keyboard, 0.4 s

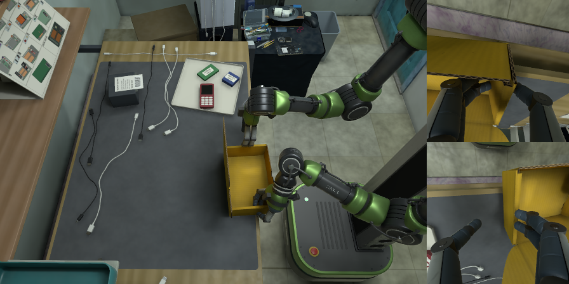R 108 1009 619, -11 97 -22, 8 -21 -97, 57, tips 0 -37 146, 12 37 147, -12 36 147. L 145 1060 359, -36 93 0, 6 2 -100, 18, tips 0 17 144, 12 -20 145, -12 -16 144. Base. Camera 1890, -1 86 51, 100 1 0

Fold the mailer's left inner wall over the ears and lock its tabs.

R> x15 index 0 -1 0 L> r9 s2 i6 x15
